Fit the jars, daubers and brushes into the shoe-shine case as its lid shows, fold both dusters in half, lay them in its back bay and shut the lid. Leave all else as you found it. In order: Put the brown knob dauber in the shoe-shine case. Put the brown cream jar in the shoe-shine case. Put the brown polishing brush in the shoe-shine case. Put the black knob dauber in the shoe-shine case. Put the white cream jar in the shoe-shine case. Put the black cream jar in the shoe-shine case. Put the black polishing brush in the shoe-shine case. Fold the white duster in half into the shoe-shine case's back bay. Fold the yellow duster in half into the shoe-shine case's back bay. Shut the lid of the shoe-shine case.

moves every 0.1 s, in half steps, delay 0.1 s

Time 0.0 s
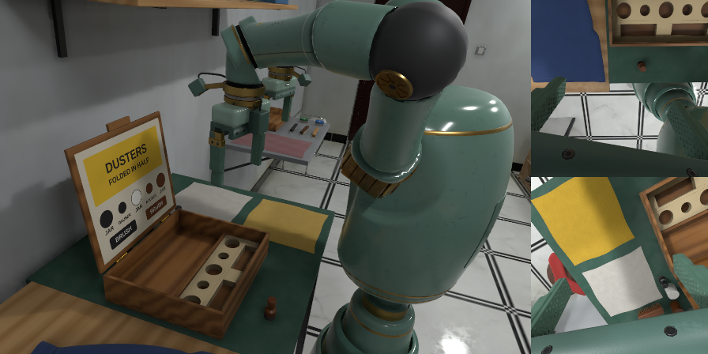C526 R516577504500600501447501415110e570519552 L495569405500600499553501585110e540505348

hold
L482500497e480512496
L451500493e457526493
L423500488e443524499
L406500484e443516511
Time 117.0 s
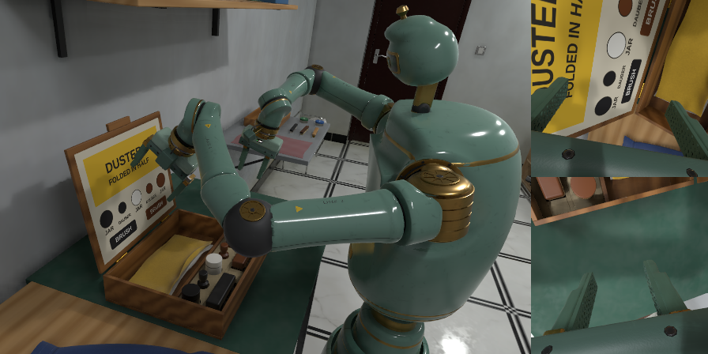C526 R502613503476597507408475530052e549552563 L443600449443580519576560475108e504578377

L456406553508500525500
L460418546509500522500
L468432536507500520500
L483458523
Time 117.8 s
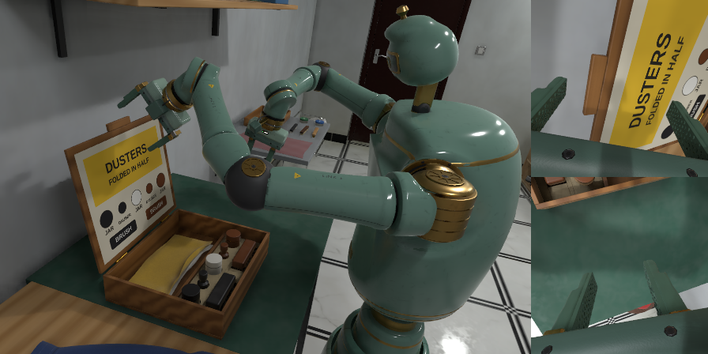C526 R505609506477597508408476530052e553550565 L431575463427564524561577480108e503567392

hold
L493506501
L477520501
L466530504
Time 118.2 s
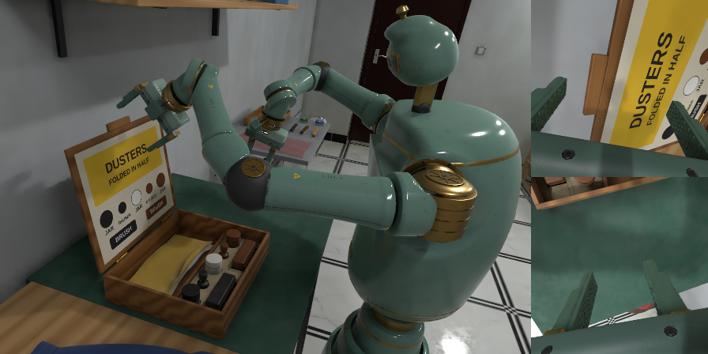C526 R505609506477597508408476530052e553550565 L430576463427564524561577480108e503567392

L466532506
L470528508
L473524508
L490516504499500499479
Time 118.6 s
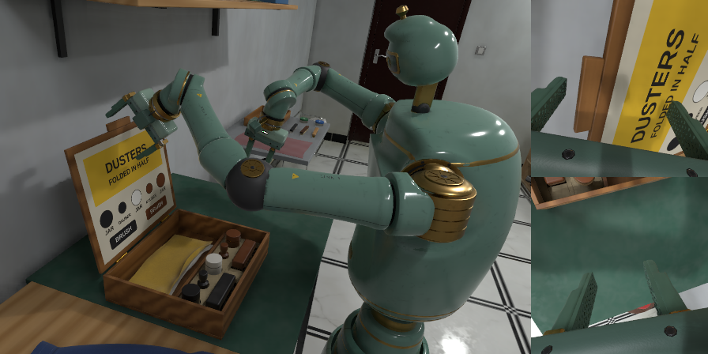C526 R505609506477597508408476530052e552550565 L422582464427564523561576480108e503569396

L519500494499500496500
L542484487498500491469
L551476482497500487500
L556480482494500484483e499480477
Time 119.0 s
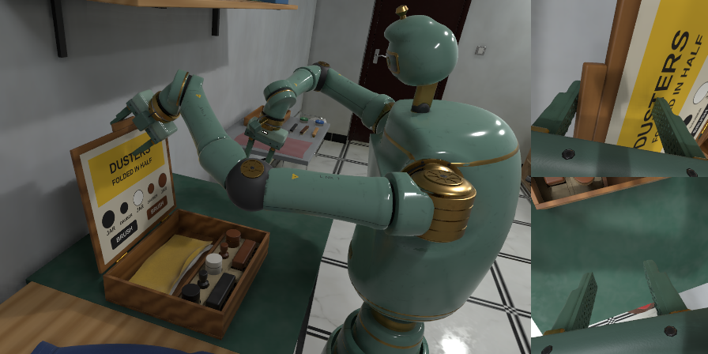C526 R505609506477597507408476530052e552550565 L425583463429567523564574479069e503569395

L566476479494500481500
L575484476491500478492
L578490474491500478500
L581498474490500477500
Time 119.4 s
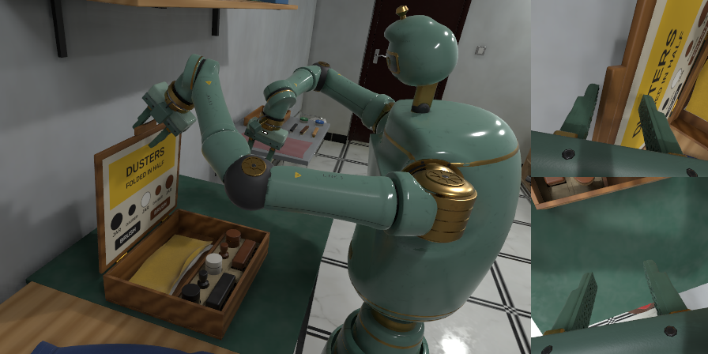C526 R505609506477597507408476530052e553550565 L438578459439576520573565477044e503565390

L580504472492500475500
L584512471492500475500
L587520471492500475500
L587532471491500478500
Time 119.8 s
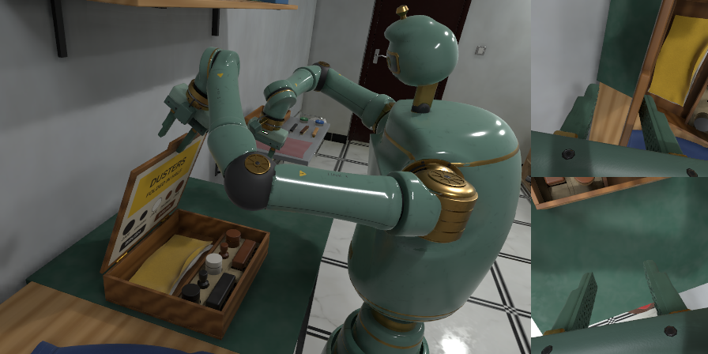C526 R505609506477597507408476530052e553550565 L455579453452586516582551474044e503562383

L584546471494500481500
L582558472494500484500
L578564474495500486500
L572570476497500487500
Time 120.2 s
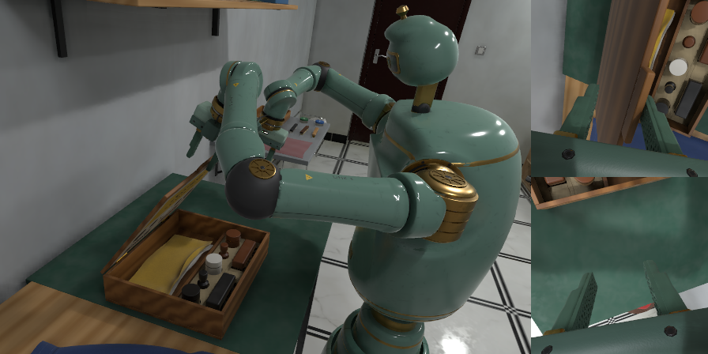C526 R505609506477597507408476530052e553550566 L473588448463592512588539472044e504561374

L569576476496500490500
L562580480498500494507e504546475
L552580483500500503500
L545580487502500509505
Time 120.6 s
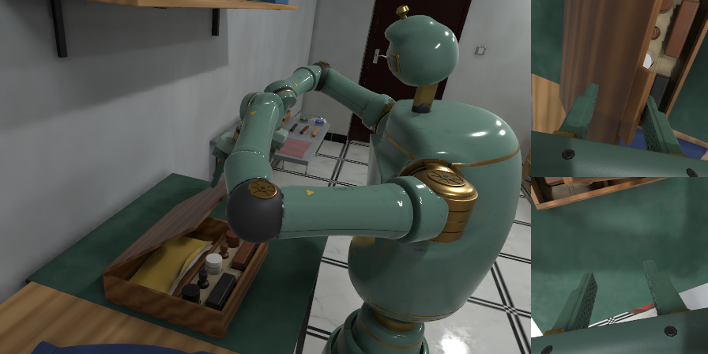C526 R505609506477597507408476530052e553551566 L489606443468594510590534471052e506571367

L540582488505500512500
L533584489505500512506
L527584492504500510500
L522580494504500510505e523574487
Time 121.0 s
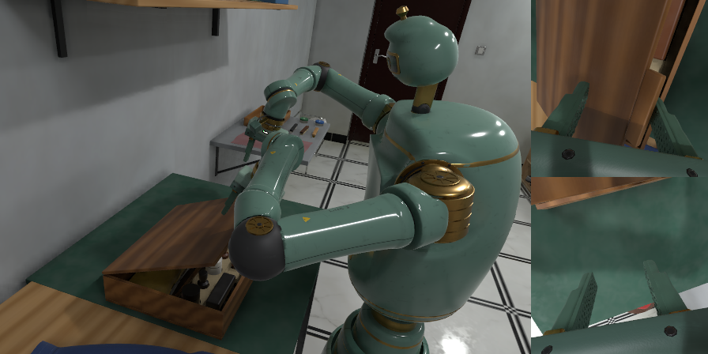C526 R505609506477597507408476530052e553551566 L497622441461591513587541472064e508581363

L517576495504500510500
L511570498504500510506
L506562500504500510500
L499550501504500507504
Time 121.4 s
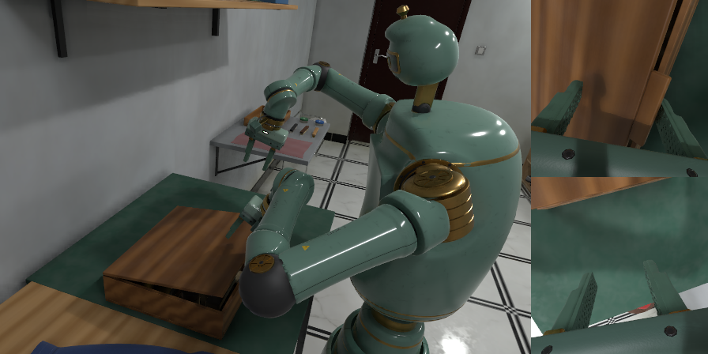C526 R505609506477597507408476530052e553550565 L501639440454588515583548473077e513596361

L494542502502500506500
L494536502
L494526502501500504500
L497518500
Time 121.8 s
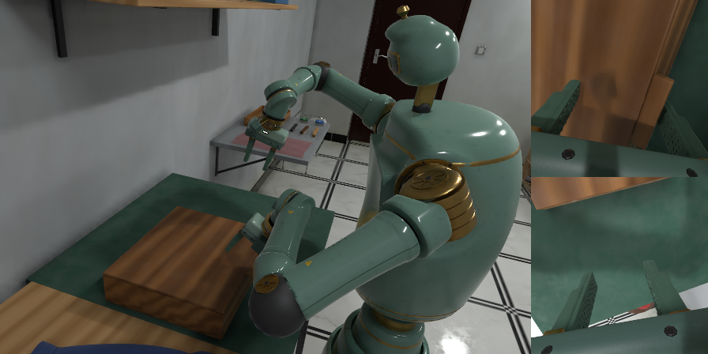C526 R505609506477597508408476530052e553550565 L501649440450585516581552473081e517603360

L501508499
hold
hold
hold
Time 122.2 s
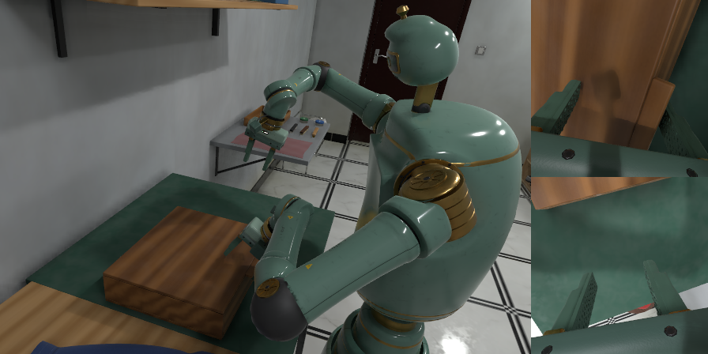C526 R505609506477597508408476530052e553550565 L500651440449585516580553473081e518604360

L504470499498500494500
L510438496496500490500
L514418495495500486500
L514410495494500484500
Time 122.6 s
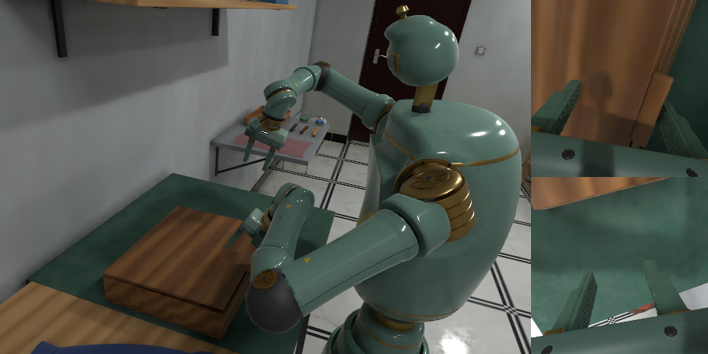C526 R505609506477597508408476530052e553550565 L502641439455588515584547473081e514597361

L513414497494500484500
L511428498494500487500
L509460498
L504486499499500496500
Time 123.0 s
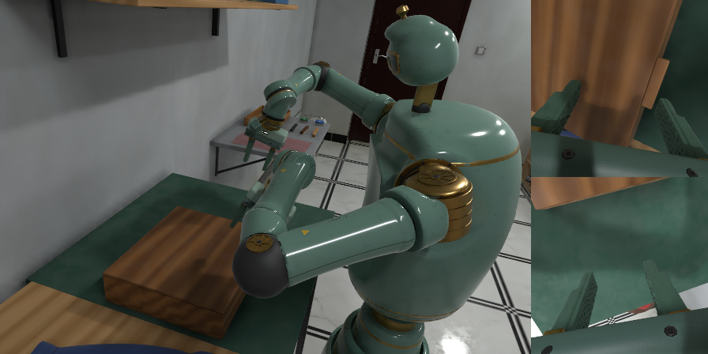C526 R505609506477597508408476530052e553550565 L504627439463592512588539471081e509584363

hold
hold
hold
hold
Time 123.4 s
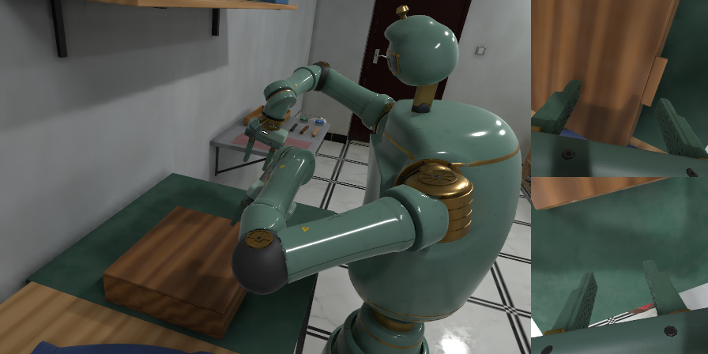C526 R505609506477597508408476530052e553550565 L504626439464593512588538471081e509584363

hold
hold
hold
hold
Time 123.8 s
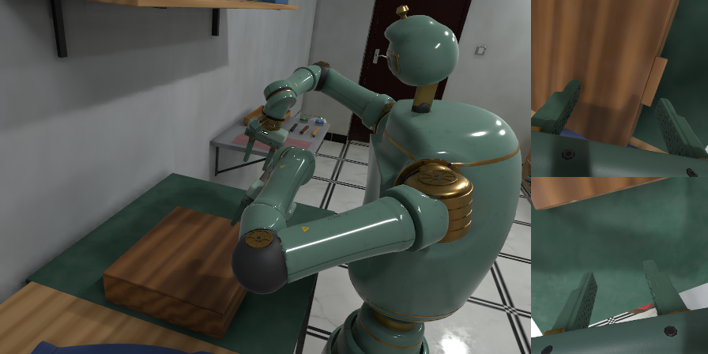C526 R505609506477597508408476530052e553550565 L504626439464593512588538471081e509584363

hold
hold
hold
hold
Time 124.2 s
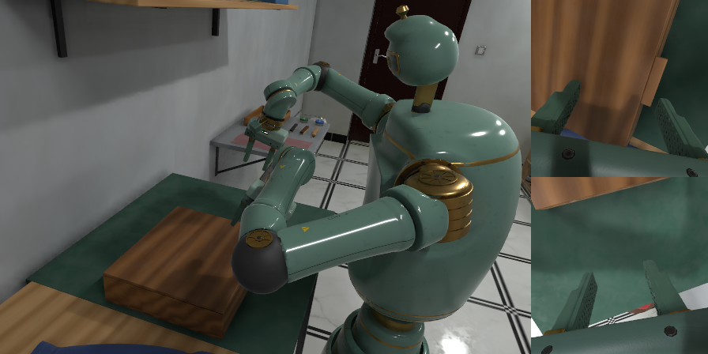C526 R505609506477597508408476530052e553550565 L504626439464593512588538471081e509584363

done
